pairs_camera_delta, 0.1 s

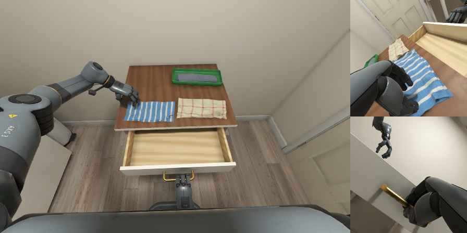R 24 302 678, -1 -24 97, -2 -97 -24, 0, tips 16 43 121, 24 56 124, 6 55 124, -14 61 120. L -250 -72 768, 3 59 81, -100 1 4, 34, tips 17 -22 123, 26 -72 125, 6 -72 125, -15 -72 121. Base. Head -2 54. Camera 1440, 0 -59 -81

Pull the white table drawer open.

R: position x=-2 y=+7 z=-10 rotation rx=+0.4 ry=-0.1 rz=+0.0 thumb thumb_x=+4 thumb_y=+24 thumb_z=-12 index index_x=-2 index_y=-16 index_z=-7 middle middle_x=+0 middle_y=-7 middle_z=-4 ring ring_x=+0 ring_y=-3 ring_z=-1 | L: position x=+0 y=+0 z=-2 rotation rx=+0.1 ry=+0.0 rz=+0.0 grip=-1 thumb thumb_x=+0 thumb_y=+0 thumb_z=+0 index index_x=+0 index_y=+0 index_z=+0 middle middle_x=+0 middle_y=+0 middle_z=+0 ring ring_x=+0 ring_y=+0 ring_z=+0 | base forward=+0 left=+0 turn_left=+0.0 | head pan=-0.1 tilt=+0.0
